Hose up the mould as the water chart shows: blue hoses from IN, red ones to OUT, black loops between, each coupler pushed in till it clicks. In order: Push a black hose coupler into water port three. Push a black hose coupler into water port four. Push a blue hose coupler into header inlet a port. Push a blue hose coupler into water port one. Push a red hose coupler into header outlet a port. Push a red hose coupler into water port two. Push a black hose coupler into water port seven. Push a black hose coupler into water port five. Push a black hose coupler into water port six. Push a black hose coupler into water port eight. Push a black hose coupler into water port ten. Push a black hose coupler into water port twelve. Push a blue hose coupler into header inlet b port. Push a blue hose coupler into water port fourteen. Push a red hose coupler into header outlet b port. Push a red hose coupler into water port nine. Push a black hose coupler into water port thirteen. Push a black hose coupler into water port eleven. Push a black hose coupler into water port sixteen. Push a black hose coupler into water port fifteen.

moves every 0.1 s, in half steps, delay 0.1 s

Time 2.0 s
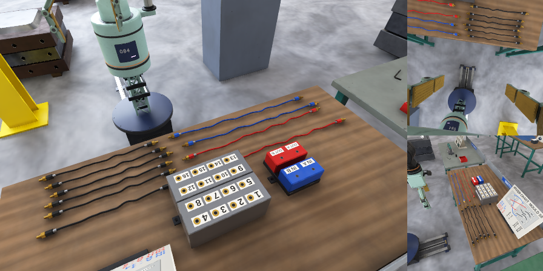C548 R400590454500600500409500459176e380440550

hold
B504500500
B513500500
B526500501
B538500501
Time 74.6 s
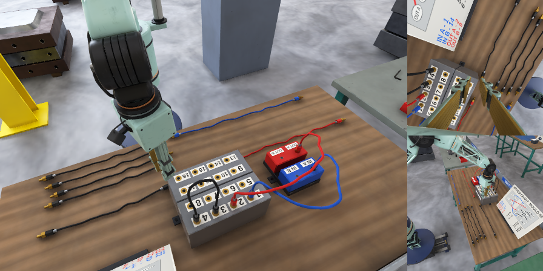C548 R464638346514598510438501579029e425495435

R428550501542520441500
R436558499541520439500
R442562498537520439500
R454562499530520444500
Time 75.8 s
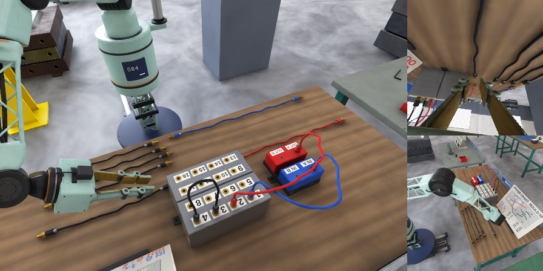C548 R448664349575557534459500591029e386537409

hold
R510504503500498500495
R520510505500494500500
R533520510500490500500
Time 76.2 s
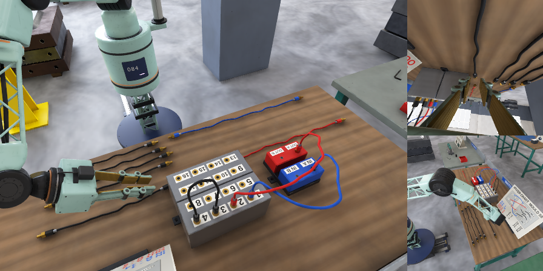C548 R449664349575557534458500591027e387538409

R539526515500490500500
R539530517500492500500
R531526514500494500500
R519522509
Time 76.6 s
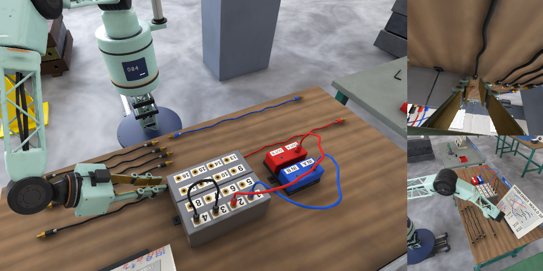C548 R458671353572557540451500587024e394544407

R510514505
hold
hold
hold
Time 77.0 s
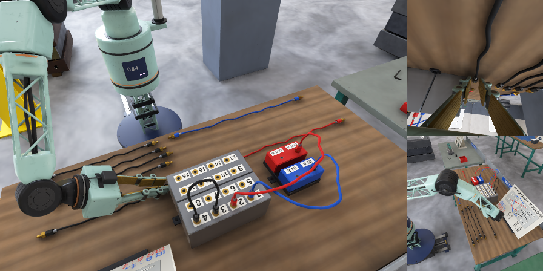C548 R459673353572557540451500587024e395545407

R500500500500500500475
hold
hold
hold
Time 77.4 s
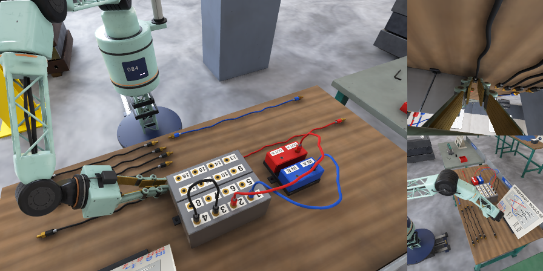C548 R459673353572557540451500587016e395545407

hold
hold
R496490502500500502500
R494480506498500504500
R495460516493500514500
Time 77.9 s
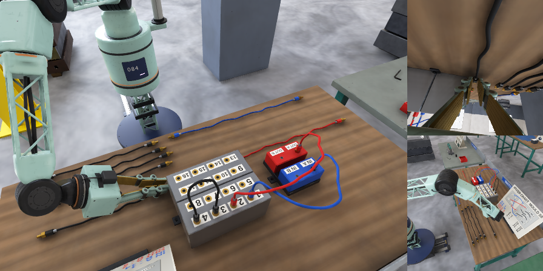C548 R459672353572557540451500587016e395544407

R500444526488500523500
R508434531484498531500
R516438531481496537500
R520444532483496539500
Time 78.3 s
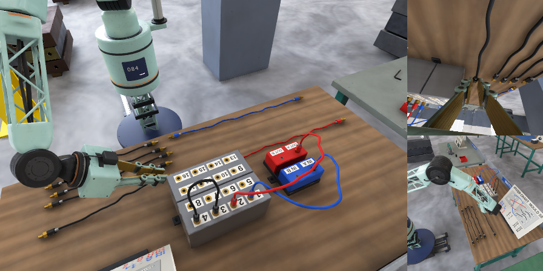C548 R458662358565568534453501588016e399523415

R524442532481496541500
R532436530479494543500
R538432533477494546500
R548432524474494550500
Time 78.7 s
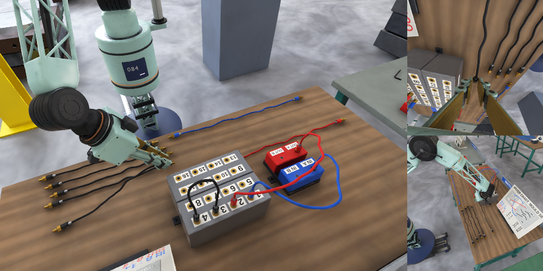C548 R464647366540589521451501587016e416491437

R562434507474490552500
R575444486472488554500
R581462458470490554500
R585474436466494552500
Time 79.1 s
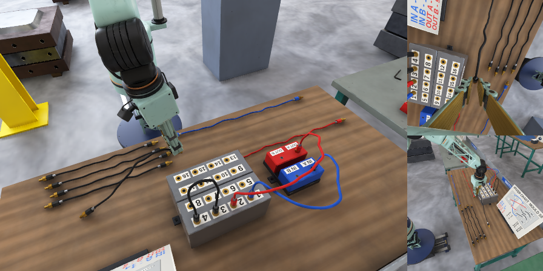C548 R477635366506600504445499584016e439482451

R584488418464496551500
R581494412462498551500
R571502409462500549500
R563504414465500544500
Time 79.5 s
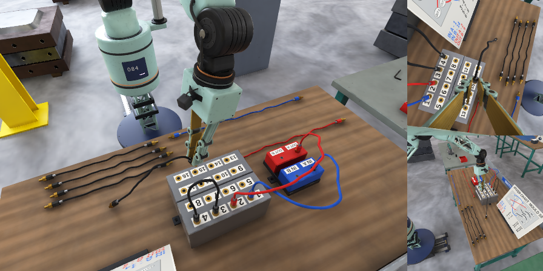C548 R494632349471594484444497583016e465500450

R548512425469498534500
R531518440476498524500
R513522461485498515500
R505518480
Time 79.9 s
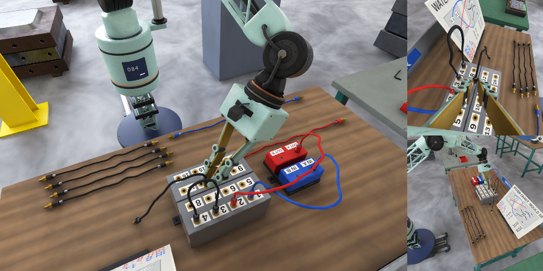C548 R503634335452583471445498584016e478520446

R500510494
hold
hold
hold
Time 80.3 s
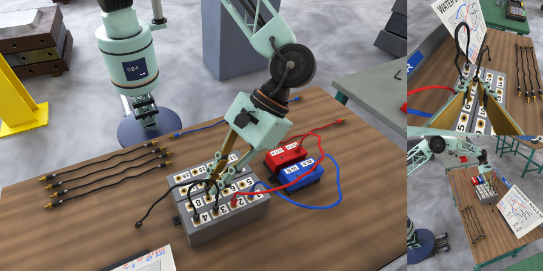C548 R503636333451581468445499583016e479520446

hold
hold
R500506500
R500512500
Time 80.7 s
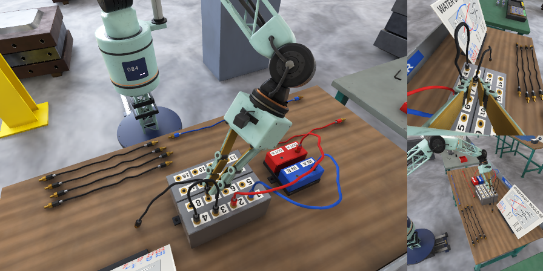C548 R503636333451581468445499583016e479520446

R500516500500500500500
R500514500
R500512500
R500514500500500498500
